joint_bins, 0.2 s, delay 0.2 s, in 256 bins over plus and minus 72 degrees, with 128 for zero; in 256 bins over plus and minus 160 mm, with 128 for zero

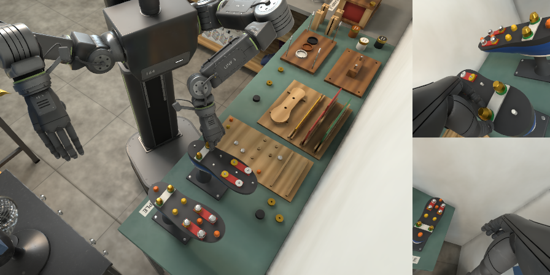R joints 6 122 25 100 -64 76 -158, 434 -368 476, 0 0 -100, 100 0 0, 81, tips 13 -10 103, 18 89 104, 3 90 105, -11 90 102, -24 88 86. L joints 119 14 -115 116 70 -67 104, 461 -27 197, -1 0 -100, -100 8 1, 12, tips 12 -22 104, 13 -56 105, 6 -38 53, -8 -35 48, -18 -34 44. Torso joints 662. Base. Camera 891 -315 1015, -47 30 -83, 52 85 2

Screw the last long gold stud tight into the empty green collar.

128 128 128 128 128 128 128 255 128 128 128 128 128 128 128 128 128 128 128 128 128 128 128 132 115 121 112 154 122 146 10 128 125 128 128 133 128 128 128 129 128 128 130 128 128 129 128 128 128 128
